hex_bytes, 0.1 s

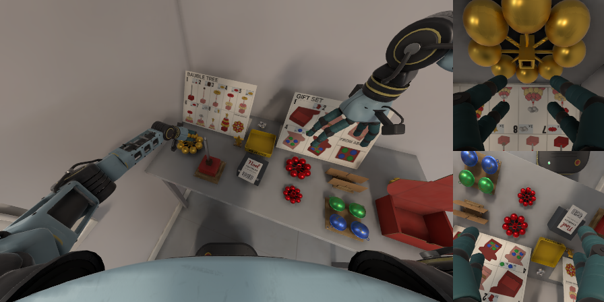R 300 311 267, 0 100 0, -100 0 0, 112, tips 19 -66 131, 19 66 131, -19 66 131, -19 -66 131. L -206 619 554, 24 76 60, -93 0 36, 49, tips 19 32 131, 19 -33 131, -19 -32 131, -19 32 131. Base. Head 0 54. Camera 699, 0 81 58, 100 0 0

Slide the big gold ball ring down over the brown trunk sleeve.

8008008008008008000008008008008008008008008008008008008008357F28367D980E7FCBA38007B380080084D80080084D8008007B3800800800800800800
